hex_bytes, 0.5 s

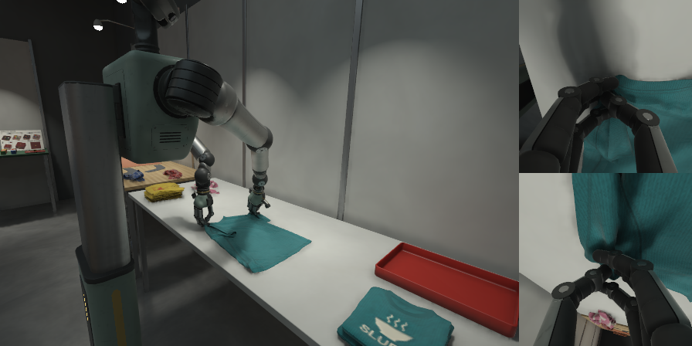R -17 497 1279, -10 89 45, -72 25 -65, 0, tips 0 -1 141, 23 -6 141, 0 14 150, -23 -11 141. L -260 501 1128, 0 100 0, 75 0 67, 0, tips 0 2 142, 23 7 141, 0 -13 150, -23 8 141. Base. Camera 533, 0 22 98, 100 -1 0

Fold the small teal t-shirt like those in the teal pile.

800800800800800800A728005FC8858009A88398009C68398009CD831800800800800800800A5C800A1488B80065583C80062F84680064383A800800800
